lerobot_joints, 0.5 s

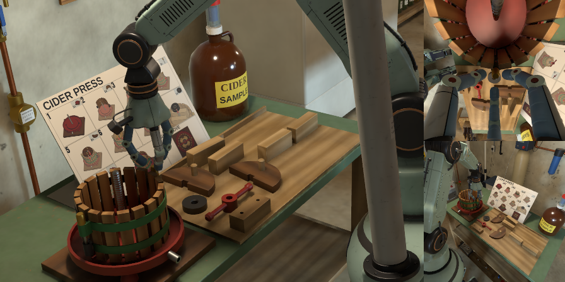R joints -24 21 100 -5 53 56, 439 193 189, -1 -2 -100, 87 -48 0, 32, tips 0 -24 147, 21 12 146, -21 12 146. Torso joints 270. Base. Camera -475 1050 865, 58 -67 -46, -78 -62 -8
{"j1.pos": -23.8, "j2.pos": 21.2, "j3.pos": 99.6, "j4.pos": -4.9, "j5.pos": 52.6, "j6.pos": 55.6, "grip.pos": 23, "thumb_x.pos": 0.0, "thumb_y.pos": -24.3, "thumb_z.pos": 146.8, "index_x.pos": 20.6, "index_y.pos": 11.9, "index_z.pos": 146.4, "middle_x.pos": -20.6, "middle_y.pos": 12.2, "middle_z.pos": 146.2, "t1.pos": 269.9, "forward.pos": 0.0, "left.pos": 0.0, "turn_left.pos": 0.0}

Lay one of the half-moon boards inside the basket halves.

{"j1.pos": -18.4, "j2.pos": 19.9, "j3.pos": 98.6, "j4.pos": -4.0, "j5.pos": 54.6, "j6.pos": 49.1, "grip.pos": 16, "thumb_x.pos": 0.0, "thumb_y.pos": -18.6, "thumb_z.pos": 145.6, "index_x.pos": 14.8, "index_y.pos": 8.8, "index_z.pos": 145.4, "middle_x.pos": -15.9, "middle_y.pos": 9.1, "middle_z.pos": 145.1, "t1.pos": 269.9, "forward.pos": -0.1, "left.pos": -0.1, "turn_left.pos": 0.0}
